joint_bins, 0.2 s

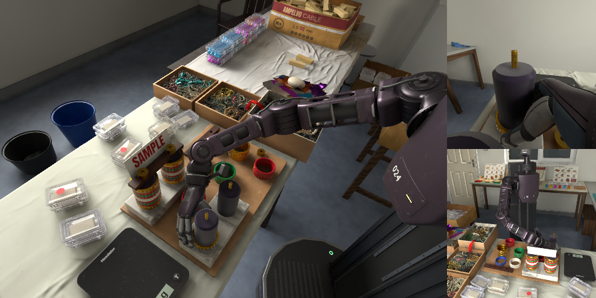R joints 56 21 -66 60 111 -58 -25, 521 35 64, -46 44 -77, 62 78 8, 71, tips 14 0 105, 18 87 105, 3 80 106, -11 87 102, -24 85 87. Torso joints 639. Base. Camera 497 326 693, -1 -68 -73, -99 -7 8

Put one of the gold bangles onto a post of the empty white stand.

128 128 128 129 128 128 129 236 128 126 128 128 126 129 128 129 128 128 125 128 128 127 129 128 128 128 128
